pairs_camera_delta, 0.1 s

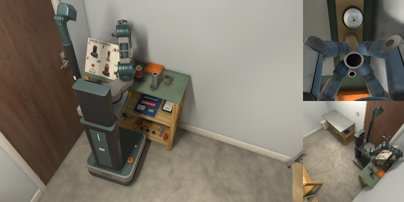R -252 -454 2101, -7 58 81, 91 -29 28, 28, tips 0 -23 158, 24 0 157, 0 24 157, -24 0 157. Base. Camera 1449, 3 -65 -76

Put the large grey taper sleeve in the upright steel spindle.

position x=+0 y=+0 z=+0 grip=-16 thumb thumb_x=+0 thumb_y=+10 thumb_z=-6 index index_x=-16 index_y=+0 index_z=-8 middle middle_x=+0 middle_y=-16 middle_z=-8 ring ring_x=+15 ring_y=+0 ring_z=-8 | base forward=+0 left=+0 turn_left=+0.0
